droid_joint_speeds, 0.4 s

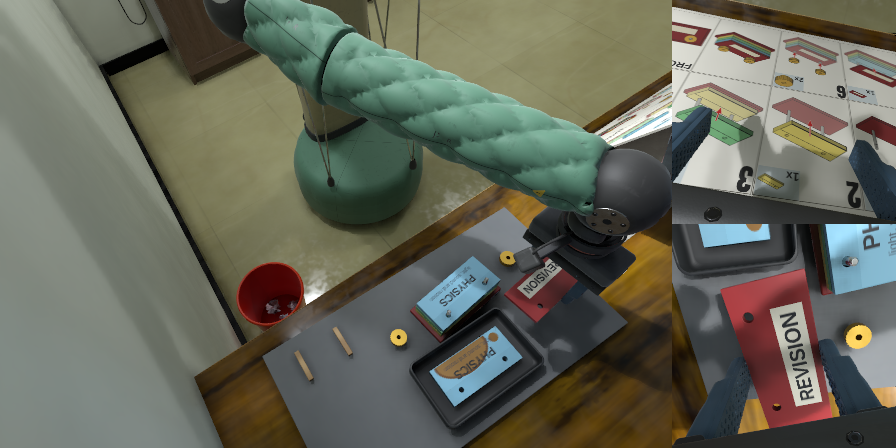R joints 46 19 -51 58 45 -83 -71, 928 -198 81, 0 0 -100, -99 -13 0, 55. L joints 47 35 -55 93 55 -97 45, 806 195 246, 0 0 -100, 0 100 0, 110. Torso joints 930. Base. Camera 1020 -542 654, -51 19 -84, 50 86 -10

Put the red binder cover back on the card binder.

[-0.03, 0.16, 0.01, 0.11, 0.07, -0.01, -0.05, 0.54, 0.00, 0.00, 0.00, -0.01, 0.00, 0.00, 0.00, 0.00, 0.000, 0.000, 0.000, 0.000]
